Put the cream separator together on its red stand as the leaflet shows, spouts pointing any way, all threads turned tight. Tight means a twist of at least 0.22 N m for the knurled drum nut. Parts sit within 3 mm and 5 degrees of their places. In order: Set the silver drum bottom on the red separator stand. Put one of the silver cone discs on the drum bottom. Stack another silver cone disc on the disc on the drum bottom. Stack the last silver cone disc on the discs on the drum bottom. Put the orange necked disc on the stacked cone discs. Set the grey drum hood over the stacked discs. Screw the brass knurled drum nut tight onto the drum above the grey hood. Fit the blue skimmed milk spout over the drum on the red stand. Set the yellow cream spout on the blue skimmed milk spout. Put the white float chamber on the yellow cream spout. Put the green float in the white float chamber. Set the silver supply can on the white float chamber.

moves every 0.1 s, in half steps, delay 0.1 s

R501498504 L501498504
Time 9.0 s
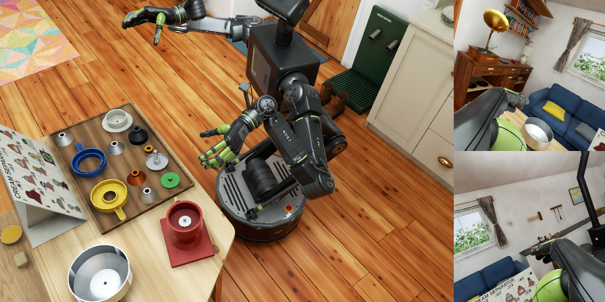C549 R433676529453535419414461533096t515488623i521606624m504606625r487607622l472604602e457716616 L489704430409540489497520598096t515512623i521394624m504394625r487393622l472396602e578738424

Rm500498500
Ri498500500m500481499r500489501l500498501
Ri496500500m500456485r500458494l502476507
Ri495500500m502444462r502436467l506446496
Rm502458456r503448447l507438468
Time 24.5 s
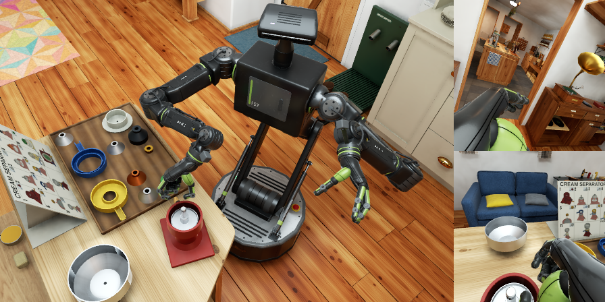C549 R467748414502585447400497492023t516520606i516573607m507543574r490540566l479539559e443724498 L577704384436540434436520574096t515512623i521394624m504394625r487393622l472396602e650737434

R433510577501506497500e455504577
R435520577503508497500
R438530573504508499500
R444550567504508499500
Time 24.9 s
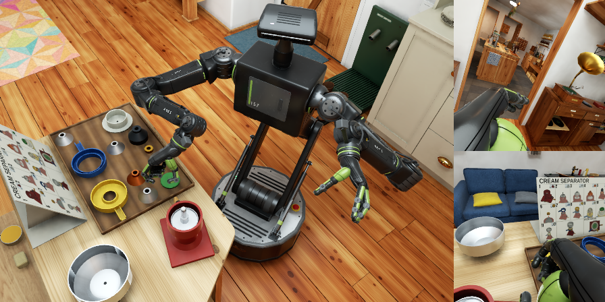C549 R452751430500585448400499498023t516520606i517573607m507543574r490540566l479539559e432726515 L577704384436540434436520574096t515512623i521394624m504394625r487393622l472396602e650738434

R450566558504506499500
R456576552502504499500e488522569
R462580547502504499500e492520563
R468584538e497522553
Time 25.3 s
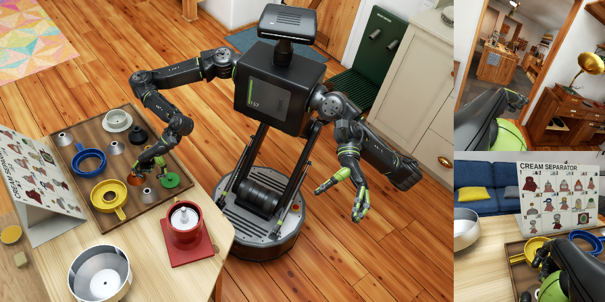C549 R441765443499586450400500502023t516520606i517573607m507543574r490540566l479539559e428731531 L577704384436540434436520574096t515512623i521394624m504394625r487393622l472396602e650738434

R476582531500502500500
R485570521500502500500
R491554510
R497530503
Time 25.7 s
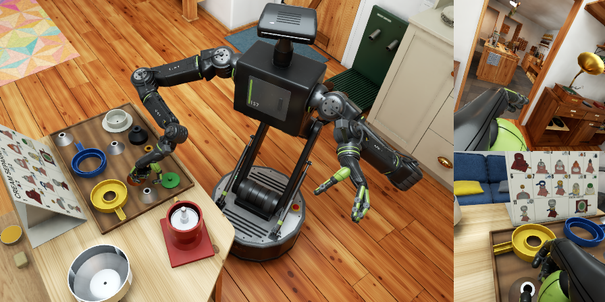C549 R436782450498587450400500504023t516520606i517573607m507543574r490540566l479539559e428736540 L576704384436540434436520574096t515512623i521394624m504394625r487393622l472396602e650738434

hold
hold
hold
hold
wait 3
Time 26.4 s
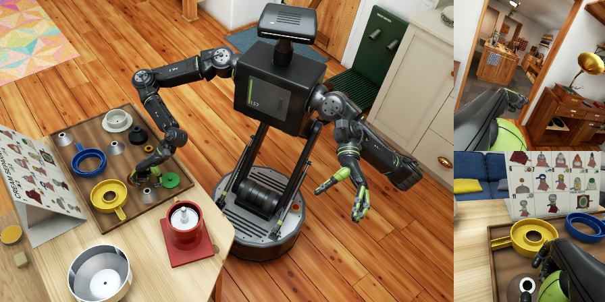C549 R435786450498587450400500504023t516520606i517573607m507543574r490540566l479539559e429738541 L576704384436540434436520574096t515512623i521394624m504394625r487393622l472396602e650737434

R499516498
R496532495t501505500i501495500
R497532497
R498524501
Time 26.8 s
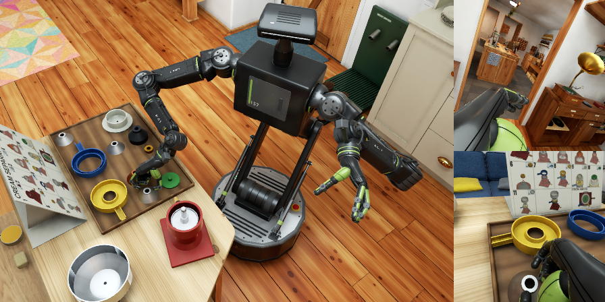C549 R435791449498587450400500504020t517522606i517571607m507543574r490540566l479539559e429740540 L577704384436540434436520574096t515512623i521394624m504394625r487393622l472396602e650737434

Rt500503500i500495500
R501502502i500495500
Rt500502500
Rt500498500i500499500
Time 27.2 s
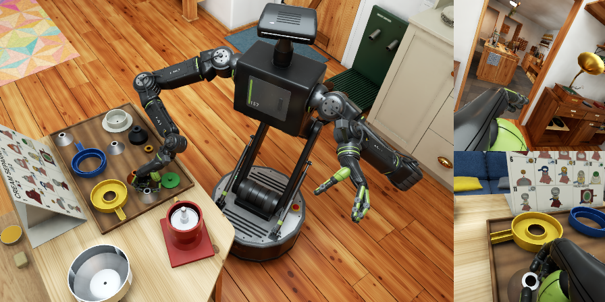C549 R435793449498587450400500504013t517526607i517566608m507543574r490540566l479539559e430741540 L576704384436540434436520574096t515512623i521394624m504394625r487393622l472396602e650737434

Rt500502499i501497499m500500499r500500499l500501499
Rt500505498i501494497m500500497r500500497l500500497
Rt500508498i501492497l501500497
Rt500508497i501491496m500500497r500500497l501500497
R499498503m500500497r500500497l501501497
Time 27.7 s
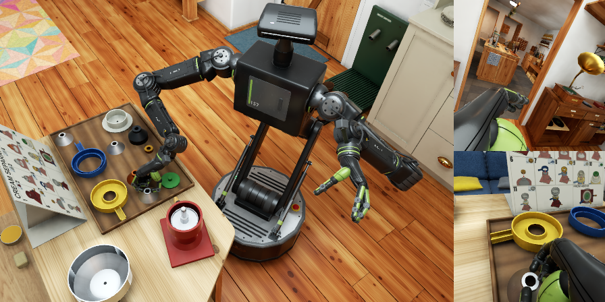C549 R435793449498587450400500504013t517526607i517565608m507543571r490540563l479539557e430741540 L577704384436540434436520574096t515512623i521394624m504394625r487393622l472396602e650737434

R499492503m500500497
R498482501t500506498i501492497m500500497r500500497l500500498e496488500
R500460500t500504498i501494498m500500497r500501497l500500498e492478501
R502440499t500503498i501495498m500500497l500501498
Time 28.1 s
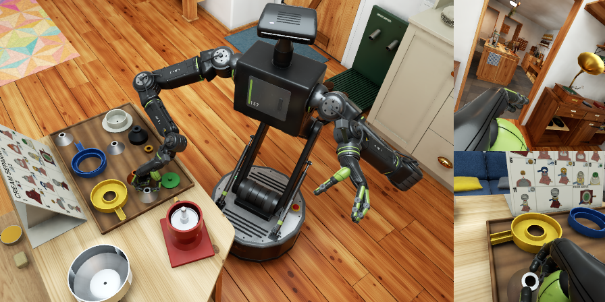C549 R434791449498587450400500504013t517526607i517565608m507543568r490540560l479540554e429740540 L576704384436540434436520574096t515512623i521394624m504394625r487393622l472396602e650738434

R508420493500498500500m500501498l500501499
R516408485499496498500r500502499l500501500
R525402475500494500500e496468467
R532404466500492500500e499464453
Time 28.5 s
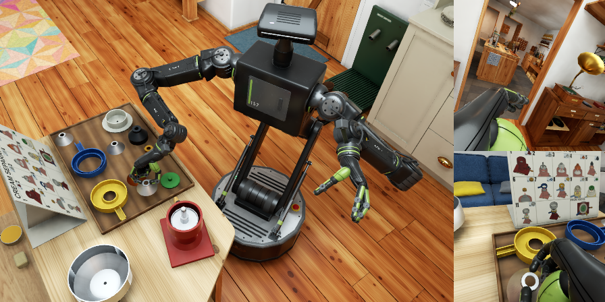C549 R437773446499587450400501502013t517527607i518566608m507544565r490542558l479541552e428733536 L576704384436540434436520574096t515512623i521394624m504394625r487393622l472396602e650737434

R536408460500490500500e504466445
R539414457500490500500e507468441
R544418453500490500500e515470432
R550426446500490500500e521468426
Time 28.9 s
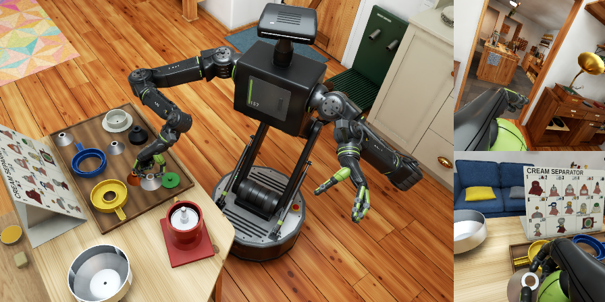C549 R444756438502587450400500496013t518527607i518566608m507544565r490542557l479541552e428727527 L577704384436540434436520574096t515512623i521394624m504394625r487393622l472396602e650737434

R557442437498490501500e527472421
R563460431498488501500e534478421
R566478427500488500500e542486419
R568492426500488500500e543492428
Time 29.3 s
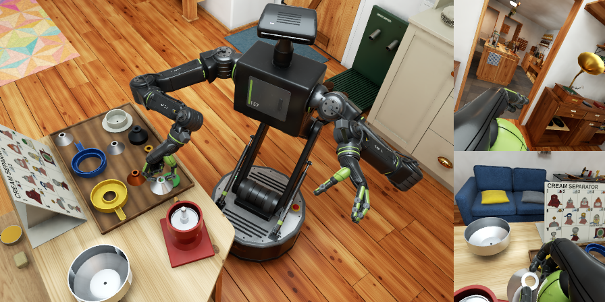C549 R456743424506587450401500488013t518527607i518566608m507544565r490542557l479541552e434721510 L577704384436540434436520574096t515512623i521394624m504394625r487393622l472396602e650738434

R565508430497488499500
R556518435497488499500t500504498i501494497m500500499
R539532457t500505498i501493497r499500499l500501499
R520540479t500506497i501492496m500501498
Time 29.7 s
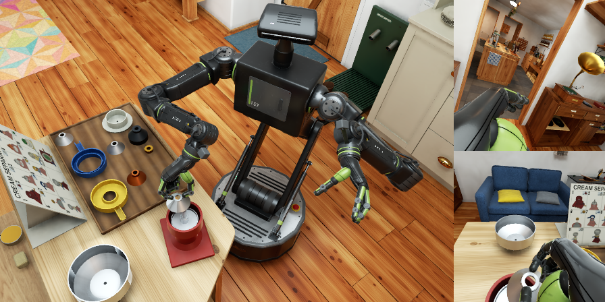C549 R472746407511587451402501478013t518527607i518565608m507544564r490542557l479541552e446722494 L577704384436540434436520574096t515512623i521394624m504394625r487393622l472396602e650737434

R505528496498498501500t500505498i501493497
Rt499503498i501495498
Rm500500501
Rr500500501l501499501
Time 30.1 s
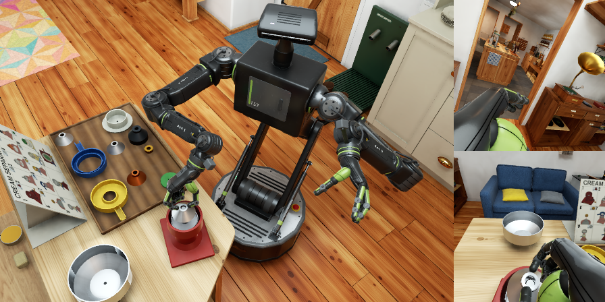C549 R473751405511586451403500477014t517527607i517565608m507545563r490542557l478542552e446725494 L577704384436540434436520574096t515512623i521394624m504394625r487393622l472396602e650737434

R501498502m500499502
R499502503
R498508505
R498512505
